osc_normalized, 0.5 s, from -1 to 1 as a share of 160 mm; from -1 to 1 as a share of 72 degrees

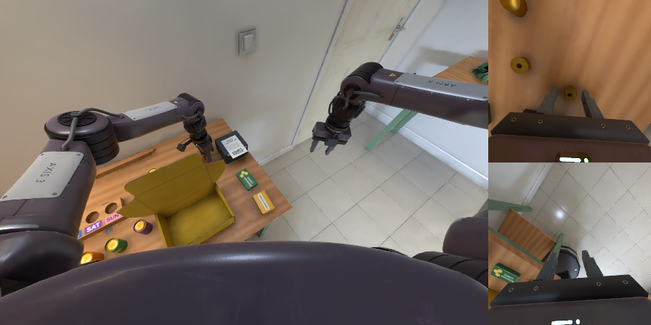R 506 -319 142, -1 0 -100, -26 -96 0, 48. L 584 160 20, 0 0 -100, 77 64 0, 48. Base. Camera 128 -4 656, 54 -2 -84, -4 -100 0

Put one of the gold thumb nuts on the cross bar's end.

[0.000, 0.000, 0.000, 0.000, 0.000, 0.000, 0.13, -0.001, 0.000, -0.019, 0.001, -0.002, 0.000, 0.86, 0.000, 0.000, 0.000]
